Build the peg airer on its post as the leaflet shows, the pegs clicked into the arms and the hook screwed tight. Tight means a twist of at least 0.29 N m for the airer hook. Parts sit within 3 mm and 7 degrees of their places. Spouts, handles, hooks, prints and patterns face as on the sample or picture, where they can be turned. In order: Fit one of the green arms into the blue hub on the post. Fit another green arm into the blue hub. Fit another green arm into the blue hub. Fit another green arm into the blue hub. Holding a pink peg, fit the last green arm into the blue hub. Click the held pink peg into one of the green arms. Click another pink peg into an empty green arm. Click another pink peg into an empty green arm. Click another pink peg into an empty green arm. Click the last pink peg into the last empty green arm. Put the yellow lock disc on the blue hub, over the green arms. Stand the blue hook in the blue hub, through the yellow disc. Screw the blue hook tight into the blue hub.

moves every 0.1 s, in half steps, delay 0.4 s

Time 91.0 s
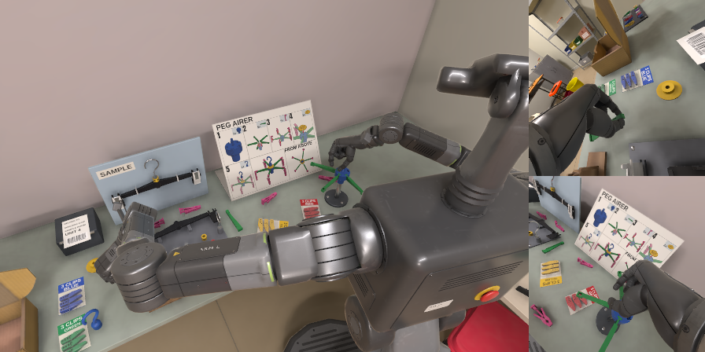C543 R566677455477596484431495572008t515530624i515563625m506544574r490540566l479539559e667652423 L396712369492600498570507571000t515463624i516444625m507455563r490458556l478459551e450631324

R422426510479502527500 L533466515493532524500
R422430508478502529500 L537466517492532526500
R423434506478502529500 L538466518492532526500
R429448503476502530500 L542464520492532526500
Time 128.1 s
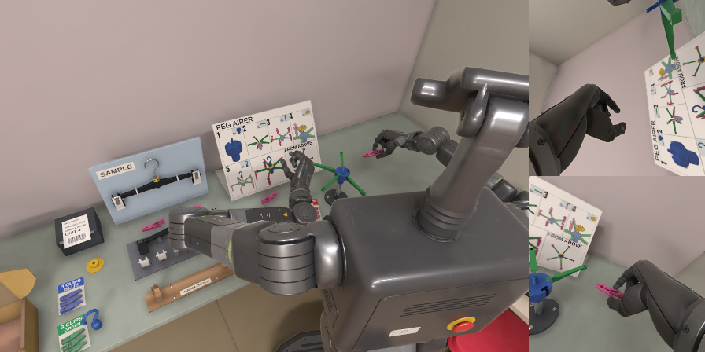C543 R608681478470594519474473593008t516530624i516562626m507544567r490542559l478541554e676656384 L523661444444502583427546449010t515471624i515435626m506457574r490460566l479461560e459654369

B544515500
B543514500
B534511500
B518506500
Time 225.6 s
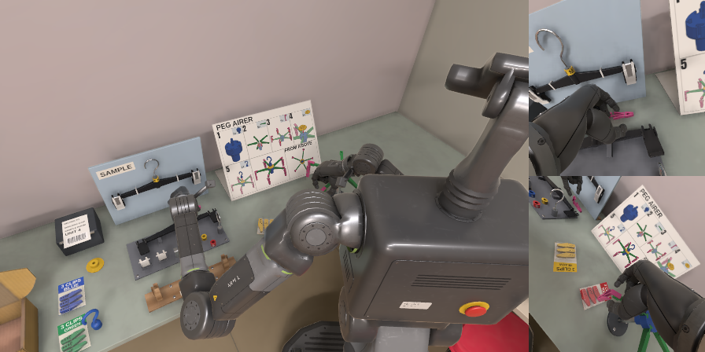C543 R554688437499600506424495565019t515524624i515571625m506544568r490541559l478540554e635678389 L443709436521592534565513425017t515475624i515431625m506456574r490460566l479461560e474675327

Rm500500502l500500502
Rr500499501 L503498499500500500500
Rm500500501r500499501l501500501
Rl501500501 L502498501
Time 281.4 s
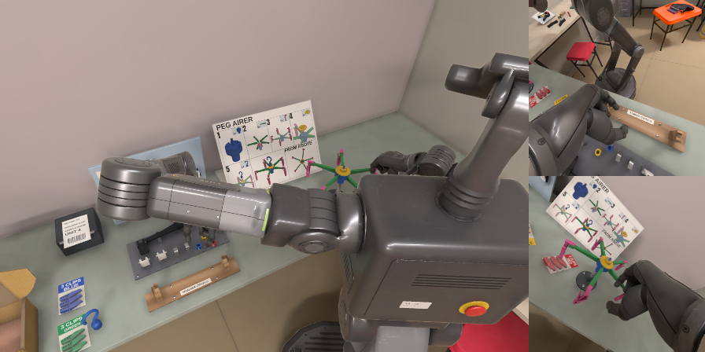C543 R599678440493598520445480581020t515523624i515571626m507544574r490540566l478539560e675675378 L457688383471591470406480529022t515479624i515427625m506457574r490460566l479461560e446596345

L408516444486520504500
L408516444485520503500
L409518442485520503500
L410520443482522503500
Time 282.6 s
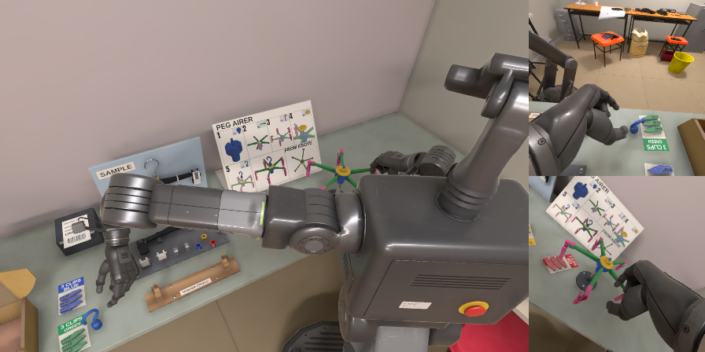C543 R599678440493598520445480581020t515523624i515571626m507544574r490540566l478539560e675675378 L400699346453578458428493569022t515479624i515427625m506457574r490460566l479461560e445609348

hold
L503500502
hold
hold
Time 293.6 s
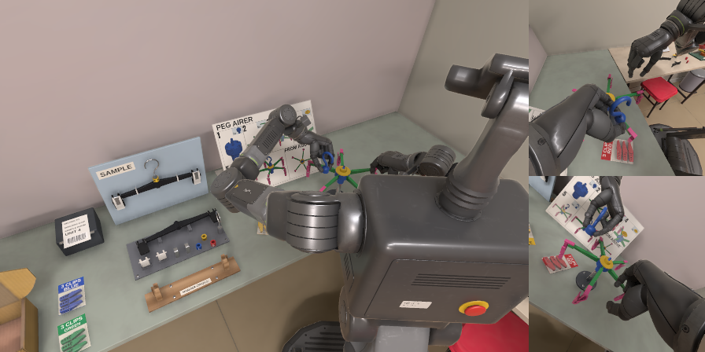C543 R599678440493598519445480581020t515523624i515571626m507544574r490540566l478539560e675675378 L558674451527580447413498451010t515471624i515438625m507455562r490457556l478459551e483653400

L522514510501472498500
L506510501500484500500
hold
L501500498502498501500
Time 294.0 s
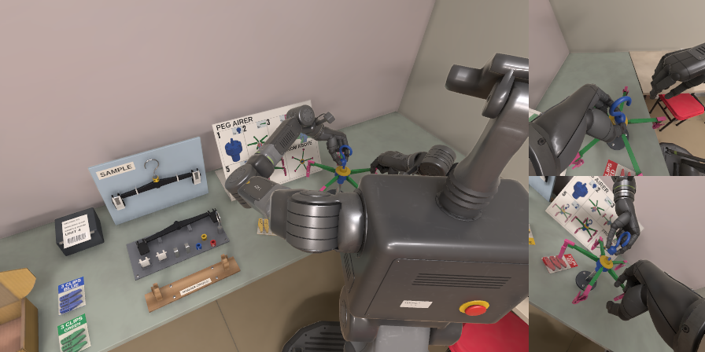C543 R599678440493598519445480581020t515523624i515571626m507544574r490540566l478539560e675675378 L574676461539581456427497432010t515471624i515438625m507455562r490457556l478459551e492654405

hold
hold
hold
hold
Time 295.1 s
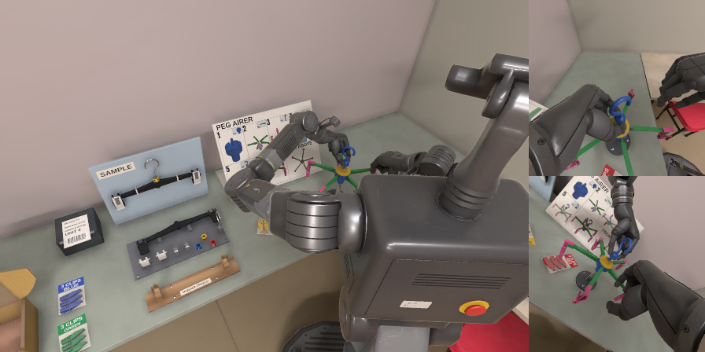C543 R599678440493598519445480581020t515523624i515571626m507544574r490540566l478539560e675675378 L575678462543581460434498425010t515471624i515438625m507455562r490457556l478459551e492657404

L497504501502500497500
L497508501
L498508499
L501508498
L501506498
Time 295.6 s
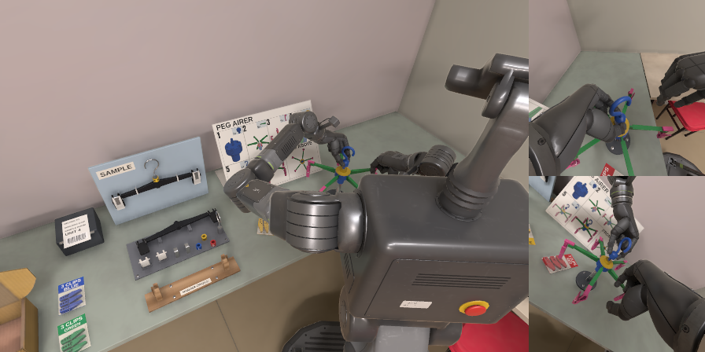C543 R599678440493598519445480581020t515523624i515571626m507544574r490540566l478539560e675675378 L575678462543581460434498425010t515471624i515438625m507455562r490457556l478459551e491657403

L501506498
L499506497
hold
hold
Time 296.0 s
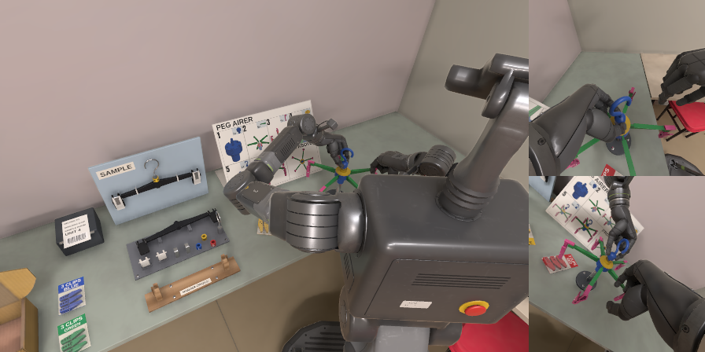C543 R599678440493598519445480581020t515523624i515571626m507544574r490540566l478539560e675675378 L575680462544581461434499425010t515471624i515438625m507455562r490457556l478459551e491658402

hold
R501496503499504506500t500504500i500496500 L501500498t501492498i501507498
R500494512496510514500 Lt500499500i500501500
R495498532494516522500t500501500i500498499 Lt500501500i500499500
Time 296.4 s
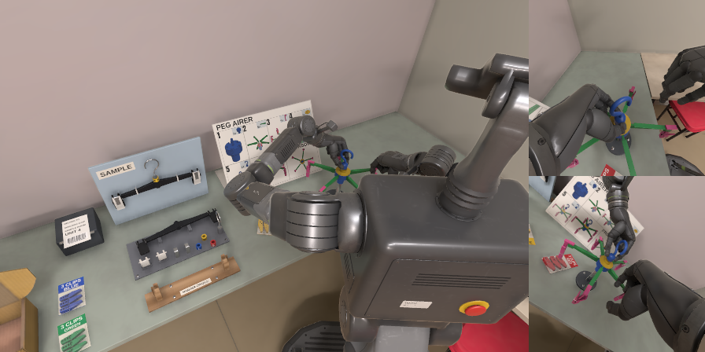C543 R599678440493598519445480581020t515523624i515571626m507544574r490540566l478539560e675675378 L575681462544581461434499425010t516471624i515438625m507455562r490457556l478459551e492658402

R492504553494518527500t500509498i501490497m500500499r500501499l501500499 L499498497t500502500i500499500
R489512570493520528500t500501500i500499500m499500500r500501500l501500500 L497492501t500502500i500498500
R489520579492520530500t500505499i500495499m500500499l500500499 L494482503t500502500i500497500
R488524576492522530500t501513497i502488497m500500497r500500497l500500498 L487464511t500507500i500490500m500500502r500501502l500501502
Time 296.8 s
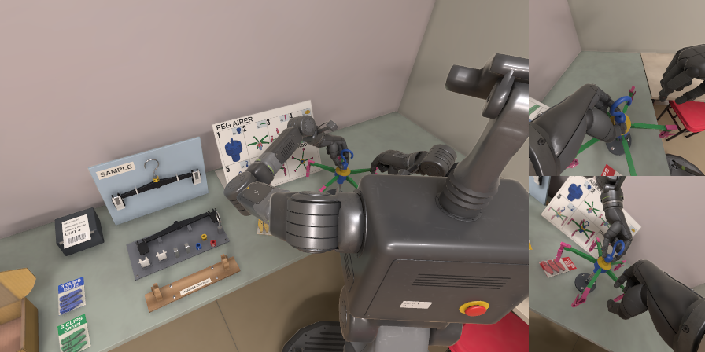C543 R599678441489598519449478583016t515525624i515568626m507544574r490540566l478539560e675676378 L575681462544581461434499425011t516472624i515438625m507455562r490457556l478459551e492658402

R490524568495522529500t500498501i500503501m500500501r500499500l500501500 L482452515502498501500t500513500i500486500m500501507r500502506l500501503
R493520547495520525500i499507502r500500501l500500501 L487456511503494506500t500517500i500483500m500501509r500501505l501503504
R498514527497514521500m500500502r500500502 L495472501505488515500t500518500i500482500m500501508r500501503l501501505
R499506509497508512500 L504480498509482521500t500516500i500484500m500500505r500500502
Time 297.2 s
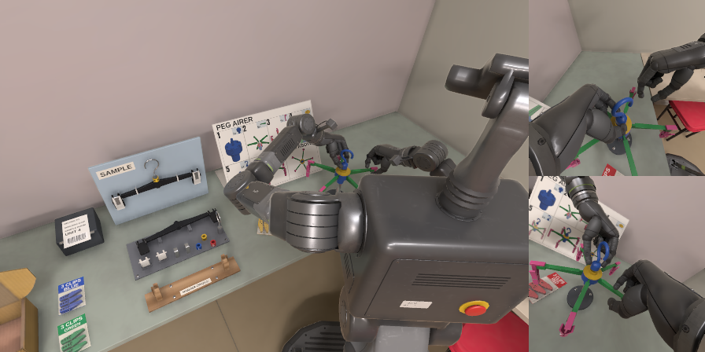C543 R596680454474595515464476590009t515529623i516564625m506544574r490541566l479539559e669678378 L574680463544581461434499425014t516474624i515435626m507455562r490457556l478459551e492658402

L504476500511478525500t500509500r500500502l500500503e490468513
L508470502512476528500r500500502
L507468504512476528500m500500501r500500502l500500502
L510468503512476528500r500500502
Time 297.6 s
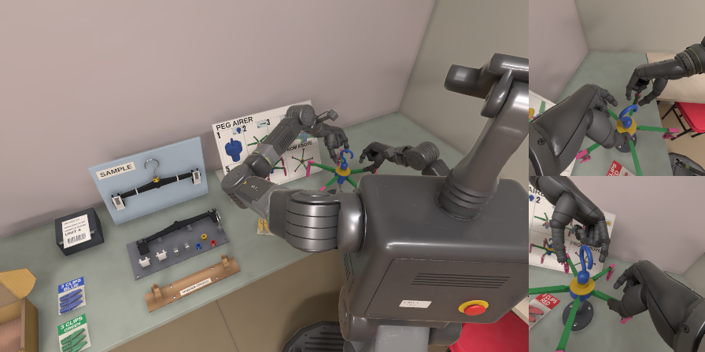C543 R594684464459590515480475595011t515529624i515565625m506544575r490540566l478539560e663681378 L572673465542583464437498422040t515491624i515416626m507456571r490459561l479461556e490654404

L509466505512478528500r500500502
L510468503512478528500
L510472503511476529500r500501501
L508476502512476528500
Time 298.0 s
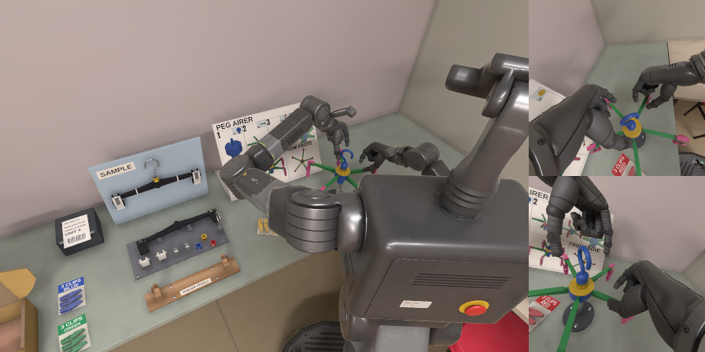C543 R594685465458589515482475595013t515528624i515566626m506544574r490540566l478539560e663682378 L572668467529593477453493412054t515500624i515406626m507456574r490459564l479461559e489648407

L508480502512476528500
L505488499509480524500
L504494498508484518500
hold
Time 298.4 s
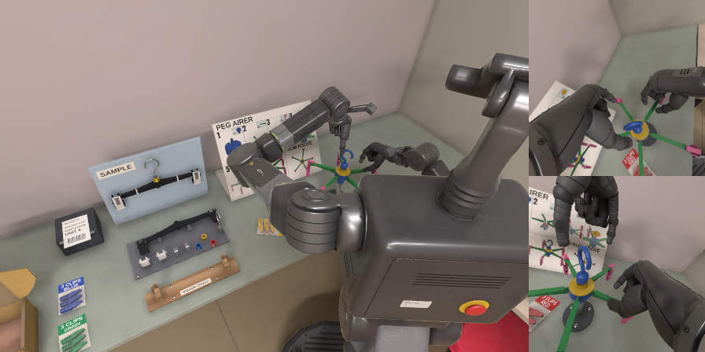C543 R594685465458589515482475595013t515528624i515566626m506544574r490540566l478539560e662682378 L573663468514598488469492405054t515500624i515406626m507456574r490460566l479461560e494641413

L501498498501496505500
R499498497
hold
hold
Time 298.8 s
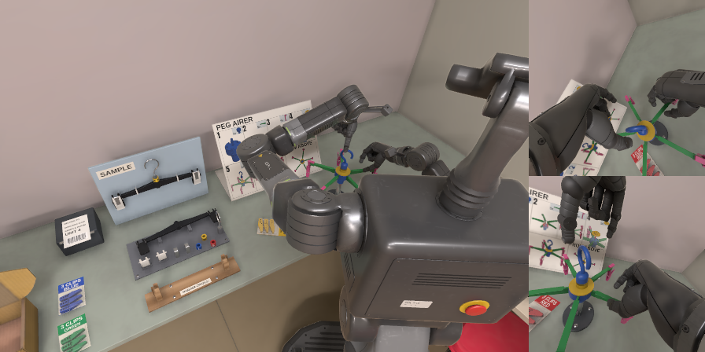C543 R594685465458589515482475595013t515528624i515566626m506544574r490540566l478539560e662682378 L574661469501600495482495402054t515500624i515406626m507456574r490460566l479461560e500637417

R500506496503502499500 L499510497
R501514494504504500500 L499522497
R500520493504504500500 L499532497
R499520497 L499530497
R498518499501502498500 L499530497
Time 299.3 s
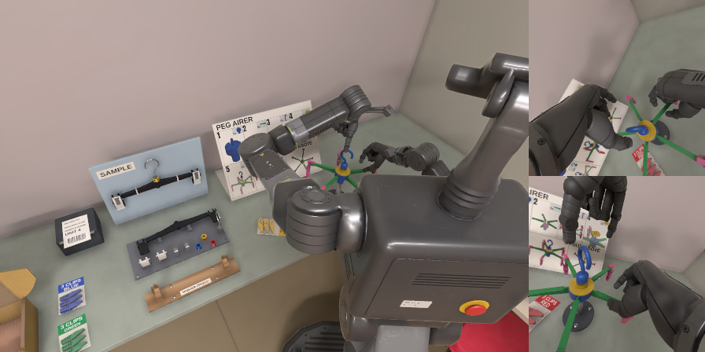C543 R594685465458589515482475595013t515528624i515566626m506544574r490540566l478539560e663682378 L574661469499600495484495402054t515500624i515406626m507456574r490460566l479461560e501636417

R501518498 L499528502
R499510497 L491518516
R501506498t500504500i500497500 L484506532
Rt500506500i500495500 L493498544e507484508
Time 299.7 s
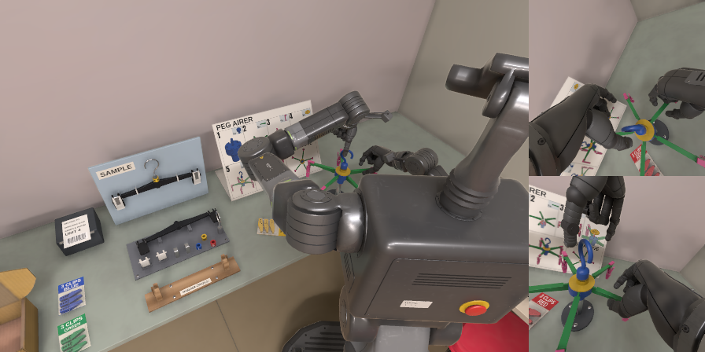C543 R594688464458589518484473595013t515528624i515566626m506544574r490540566l478539560e662683374 L574667469499600495483494402054t515500624i515406626m507456574r490460566l479461560e500639416

Rt500506500i500495500 L511498545e522484513
Rt500505500i501494500 L535498532
Rt500504500i501494500 L549496515
Rt500504500i501494500 L553496489t500498501
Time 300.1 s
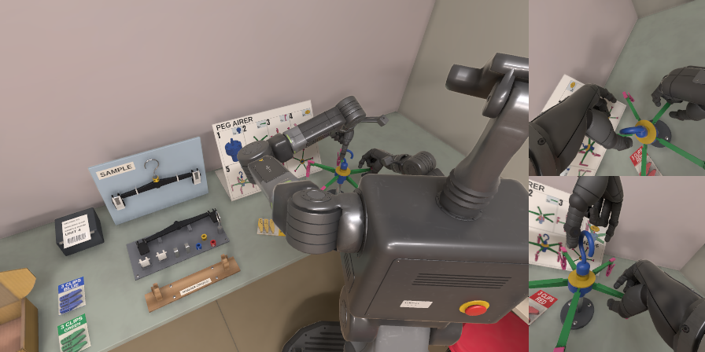C543 R594691464459589519484473595012t515528624i515566626m506544574r490540566l478539560e662684373 L572671472499600495483494402054t515500624i515406626m507456574r490460566l479461560e500641415

Rt500505500i501494500 L542498467t501497501
Rt500500499i501494500 L521498448
Rt500505498i500494498 L498500443
Rt500511496i501490495m500500497r500500497l501501498 L472500453t502501500
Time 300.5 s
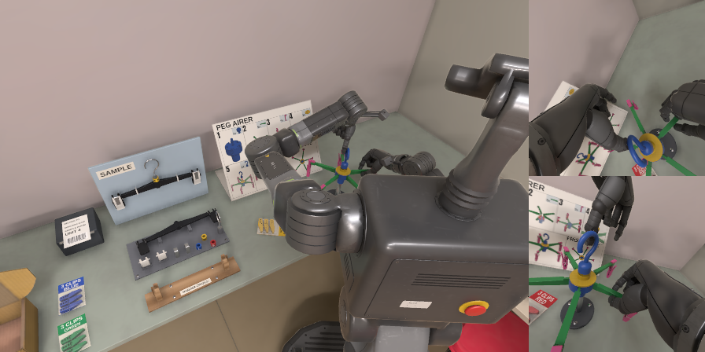C543 R594691464459589519484473595002t515535625i516559626m506544574r490540566l478539560e662684373 L577671479499600494483494402056t514502624i515406626m507456574r490460566l479461560e506639418

Rt501516495i502487494 L455498469
Rm500500497r500500497l501500497 L446498494t501504499
Rm500500497r500500497l501500497 L451498518t499504499
Rm500500497r500500497 L465498540t498504499
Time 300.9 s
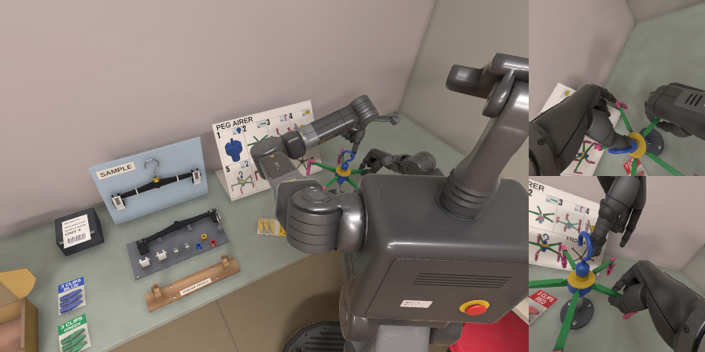C543 R594691464459589519484473595000t516535624i517555626m506544574r490540566l478539560e662684373 L582671471499600495483495402052t515498625i515406626m507456574r490460566l479461560e508640418

Rt499512496m500500497r500500497l500500498 L487498550t497503499
Rm500500497r500500497l500500498 L513498549t496502500
L535498539t496499500e541486517
Rm500500497r500501497l500501498 L549498515t496497501
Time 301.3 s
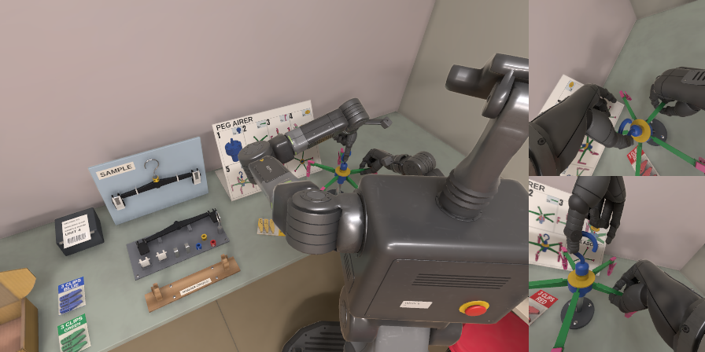C543 R594691464459589518484473595000t517539624i516554625m506544571r490540562l479539557e662684373 L574671469499600495484495402053t518500625i515406626m507456574r490460566l479461560e500641415

R499496497 L553496492t498495501
Ri503486494m500500497l500501498 L542498467
L526498451t503496500
Rm500501498r499501499l500501499 L498500443
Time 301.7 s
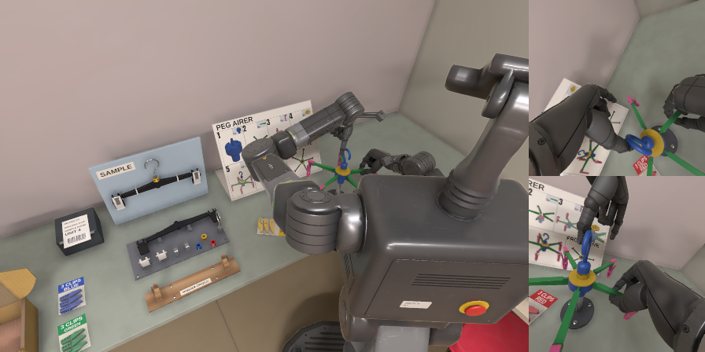C543 R594691464459589518484473595000t516539624i516555625m507544567r490540559l479540554e662684373 L573671477499600494484494402059t516506624i515406626m507456574r490460566l479461560e504639417

L475498451t504500500
L455498469t503503500
Ri501487495r500502499 L445498491t501504500
L449498517
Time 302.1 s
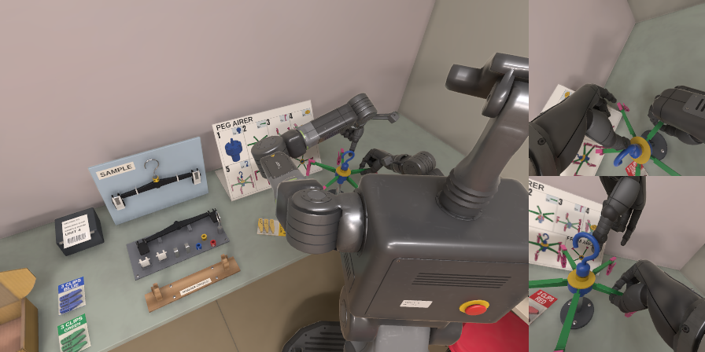C543 R594691464459589518484473595000t516539624i517554625m507544564r490541557l479541552e662684373 L582671475499600495483495402054t511500625i515406626m507456574r490460566l479461560e509640418

L463498536t498504499
L487498550t497503499e503486506
L509498552t496502499
L533498538t495500500
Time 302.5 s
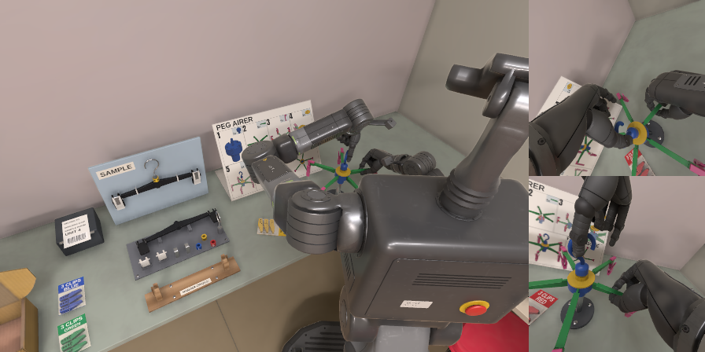C543 R594691464459589518484473595000t516539624i518554625m507545563r490542556l478542551e662684373 L576671468499600495484495401052t518498625i515406626m507456574r490460566l479461560e502642416

L550498517t496498500
L553496492
L545496471t500496501
L525498452t502497501
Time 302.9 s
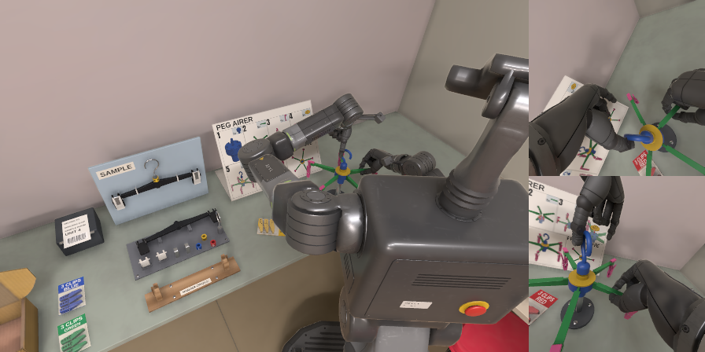C543 R594691464459589518484473595000t516539624i517555626m507545563r490543556l478542551e662684374 L572671475499600495484494402057t518504624i515406626m507456574r490460566l479461560e501640416

L503498444t503499501
L476500449t504500500
L457498466t503502500
L451500492
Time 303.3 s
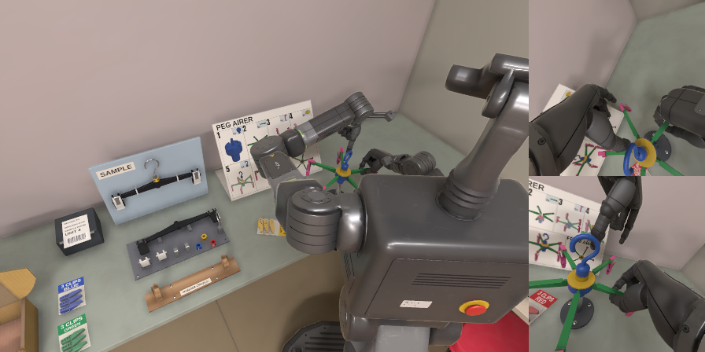C543 R594691464459589518484473595000t516539624i517555625m507545563r490543556l478542551e662684373 L581671477499600495483495402055t511501624i515406626m507456574r490460566l479461560e509639419

L455498513t500504500e464492491
L470498515t498504499
L485498510t497503499
Lt496502499
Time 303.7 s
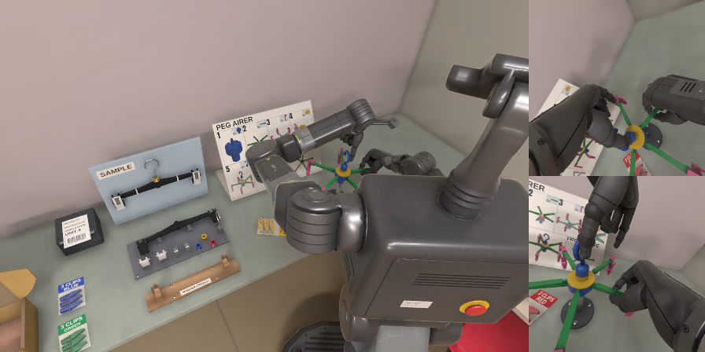C543 R594691464459589518484473595000t516539624i517555625m507545563r490543556l478542551e662684373 L580671468499600495483495402051t515498625i515406626m507456574r490460566l479461560e504642417

Lt496501500
Lt496500500
Lt496499500
Rt500510496i502485494 Lt496498500
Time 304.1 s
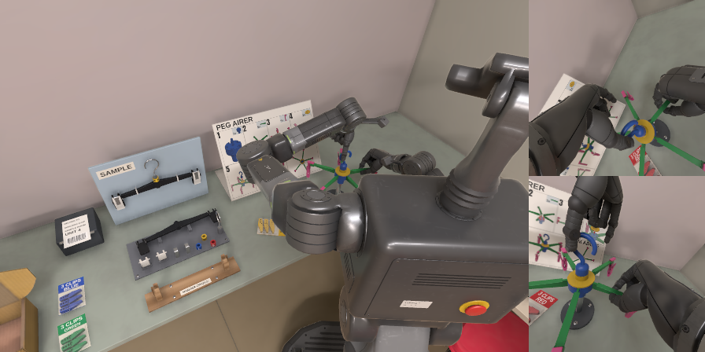C543 R594691464459589518484473595000t516539624i517555625m507545563r490543556l478542551e662684373 L573671470499600495484495402055t518502624i515406626m507456574r490460566l479461560e499641415

Lt496498500
hold
hold
Lt497499500
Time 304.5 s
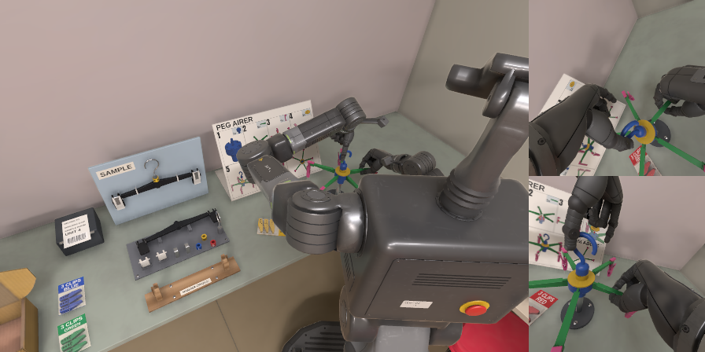C543 R594691464459589518484473595000t516539624i517555626m507545563r490543556l478542551e662684373 L573671470499600495484495401056t516503624i515406626m507456574r490460566l479461560e499641415

hold
L496498507t497499500
L491498523501502498500
L495496536
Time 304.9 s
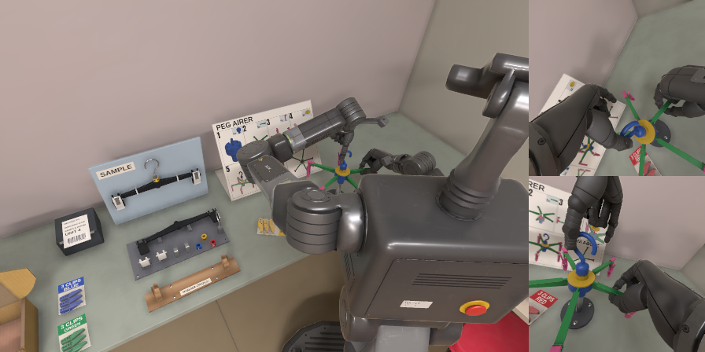C543 R594691464459589518484473595000t517539624i517555625m507545563r490543556l478542551e662684373 L573671470499600495484495401055t515501624i515406626m507456574r490460566l479461560e499641415

L508498542t497498500
L527498534
L542498520t499497500
L547496499
